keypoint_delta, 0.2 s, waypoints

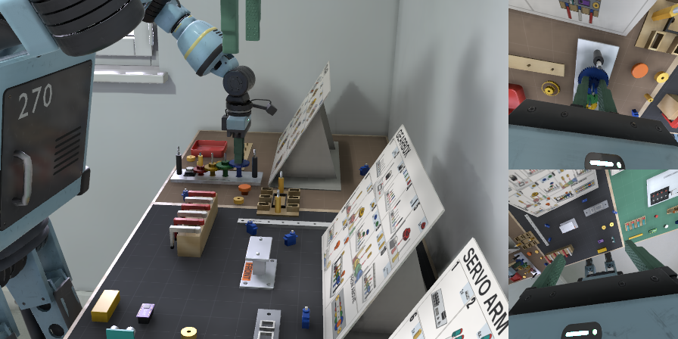R -16 121 857, 0 100 0, -24 0 -97, 110. L -39 533 1527, -1 100 0, -14 0 -99, 18. Base. Camera 600, 0 35 94, 100 0 0

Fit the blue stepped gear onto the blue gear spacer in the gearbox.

R500500500 L499500501499500486503500513
